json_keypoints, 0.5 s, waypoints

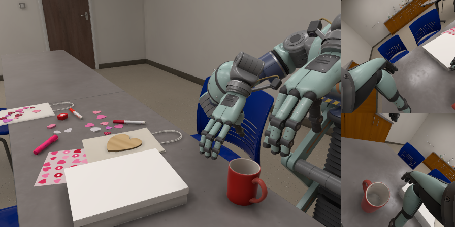R 483 -92 133, 1 0 -100, 94 34 1, 96, tips 15 -31 112, 21 124 112, 4 124 113, -13 125 109. L 544 127 277, 0 0 -100, -100 0 0, 96, tips 15 12 123, 21 -106 124, 4 -106 125, -13 -107 122. Camera 930 378 480, -47 -80 -37, -86 51 -1
{"right": {"points": [481.8, -92.7, 252.9, 428.7, -112.0, 132.1, 537.9, -72.9, 133.6], "thumb": [15.2, -30.8, 111.9], "index": [20.9, 123.9, 112.3], "middle": [3.7, 124.3, 113.1], "ring": [-12.6, 125.2, 109.2]}, "left": {"points": [543.9, 127.1, 396.5, 485.8, 127.1, 276.5, 601.8, 127.4, 276.5], "thumb": [15.0, 12.0, 123.1], "index": [21.1, -105.6, 124.2], "middle": [4.0, -106.2, 125.3], "ring": [-12.6, -106.9, 121.5]}}

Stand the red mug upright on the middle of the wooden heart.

{"right": {"points": [465.5, -44.3, 253.4, 415.3, -69.2, 132.5, 519.9, -19.2, 134.4], "thumb": [15.1, -31.0, 111.7], "index": [21.0, 123.7, 112.5], "middle": [3.7, 124.1, 113.2], "ring": [-12.7, 125.0, 110.1]}, "left": {"points": [543.7, 127.2, 396.6, 485.7, 127.2, 276.6, 601.7, 127.5, 276.6]}}
